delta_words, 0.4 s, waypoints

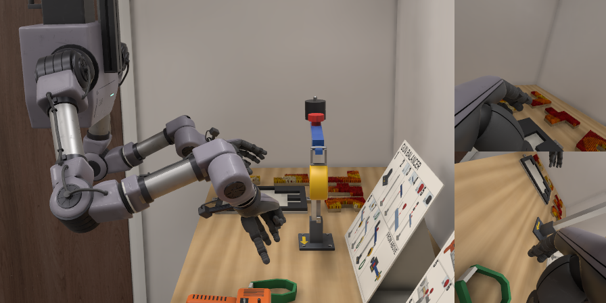R 75 543 1401, 38 92 -5, 17 -2 99, 96, tips 15 -13 123, 26 104 125, 5 106 126, -11 40 66, -27 38 60. L 72 515 2045, 80 58 -19, -37 22 -90, 96, tips 15 12 123, 26 -105 124, 5 -106 125, -16 -106 122, -40 -102 103. Base. Camera 650, -1 23 97, 100 3 0

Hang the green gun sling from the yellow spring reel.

R right 3 down 12 near 2 tipnear 1 tipleft 2t500501501i500500500m500500500r500500500l500500500 L right 0 tipaway 0 B500500500
